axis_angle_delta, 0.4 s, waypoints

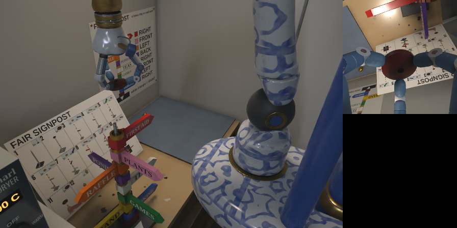R 423 150 428, 1 -1 -100, 76 65 0, 44, tips 0 -31 133, 26 14 133, -25 15 133. Base. Camera -7 576 715, 44 -72 -54, -85 -53 1

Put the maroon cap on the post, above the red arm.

position: -5.9 7.7 -1.3; rotation: 0.69 0.72 0.03 0.6; gripper: 2.9; thumb: 0.0 0.4 -0.1; index: -0.4 -0.3 -0.2; middle: 0.4 -0.3 -0.2
base: 0.0 0.0 0.0
